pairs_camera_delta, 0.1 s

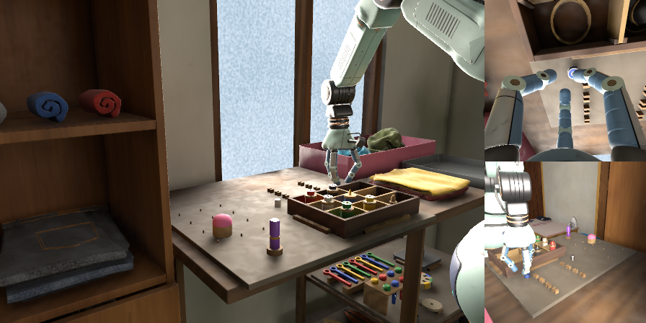R 284 52 1131, 6 99 15, -100 5 8, 27, tips 0 -22 147, 18 10 147, -18 10 146. Base. Camera 366, -2 -97 -23

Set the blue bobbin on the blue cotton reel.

position x=-7 y=+0 z=-2 rotation rx=+4.0 ry=-0.7 rz=+2.6 grip=+4 thumb thumb_x=+0 thumb_y=-1 thumb_z=+0 index index_x=+2 index_y=+1 index_z=+0 middle middle_x=-2 middle_y=+1 middle_z=+0
